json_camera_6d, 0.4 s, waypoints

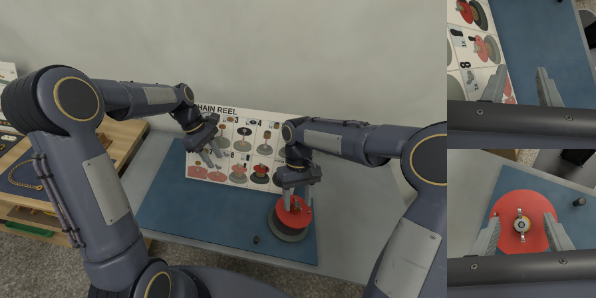R 218 161 625, 10 93 36, -97 17 -15, 56. L -29 34 687, 43 77 47, -53 63 -56, 38. Base. Camera 728, 0 -66 -75
{"right": {"position": [0.218, 0.161, 0.625], "rotation": [0.200, 0.332, -0.922, -0.974, 0.167, -0.151], "gripper": 0.056}, "left": {"position": [-0.029, 0.034, 0.687], "rotation": [0.733, 0.010, -0.681, -0.531, 0.633, -0.563], "gripper": 0.038}, "base": [0.000, 0.000, 0.000]}

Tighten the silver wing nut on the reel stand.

{"right": {"position": [0.219, 0.161, 0.624], "rotation": [0.342, 0.644, -0.684, -0.939, 0.253, -0.232], "gripper": 0.056}, "left": {"position": [-0.029, 0.035, 0.686], "rotation": [0.733, 0.012, -0.680, -0.532, 0.633, -0.562], "gripper": 0.038}, "base": [0.000, 0.000, 0.000]}
